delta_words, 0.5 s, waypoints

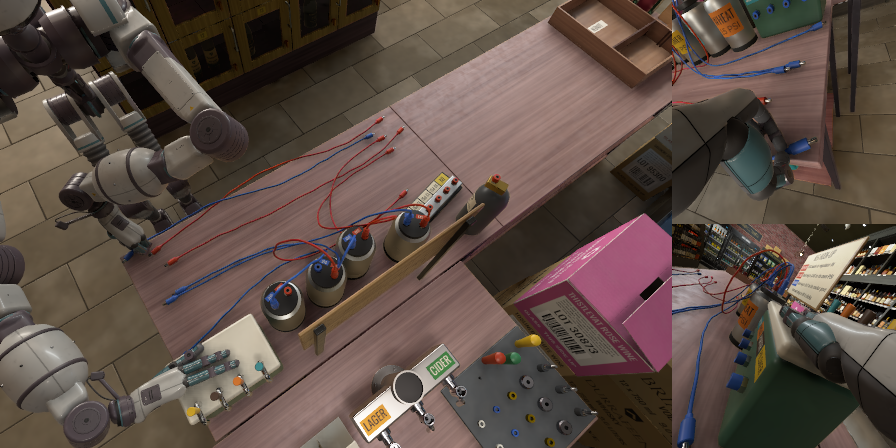R -308 1074 35, 42 89 20, 82 -46 33, 35, tips 73 128 92, 37 177 119, 6 190 125. L -597 1183 421, -11 99 -11, -92 -6 39, 0, tips 24 -46 134, 27 -68 136, 9 -54 92. Base. Camera 1184, 4 91 40, 100 -4 0

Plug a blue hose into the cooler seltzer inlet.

R left 1 down 27 near 2 tipnear 1 tipright 1 close 4t501499502i500496504m500494506 L right 3 up 37 away 1 tipleft 1t500496497i501507497m500500494 B500500500
